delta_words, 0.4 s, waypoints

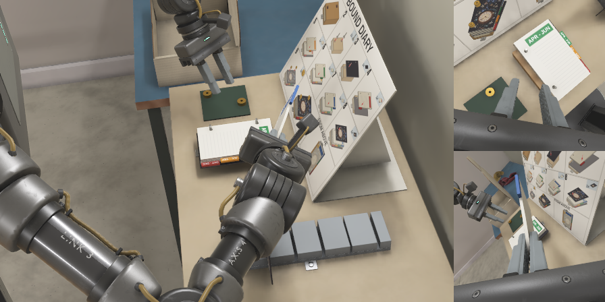R 9 871 937, 5 43 90, 88 42 -24, 4. L -100 973 1232, 34 88 -32, -69 0 -73, 32. Base. Camera 1100, -6 69 72, 100 9 0

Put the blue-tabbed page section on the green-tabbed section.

R left 56 down 36 away 70 tipaway 13 cw 17 tipleft 16 close 4 L right 0 B500500500
